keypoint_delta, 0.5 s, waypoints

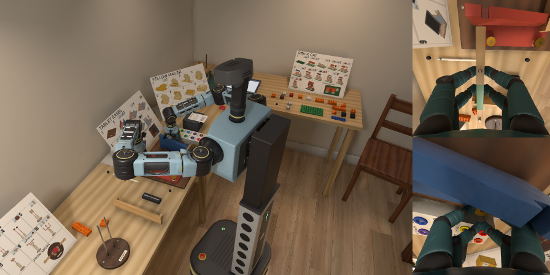R -190 1160 1404, 1 97 26, -100 0 1, 18, tips 19 -16 130, 19 19 130, -19 5 129, -19 -4 130. L -330 1050 1085, -3 100 2, 94 4 -34, 5, tips 19 9 130, 19 -12 131, -19 -12 130, -19 9 130. Base. Camera 1212, 1 64 77, 100 -1 0

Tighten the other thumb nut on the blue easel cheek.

R501501500480499503509499498t500521490i500470484m500475480r500525480 L499500500498500504507501501t500474484i498541468m498539469r498461467 B500500500
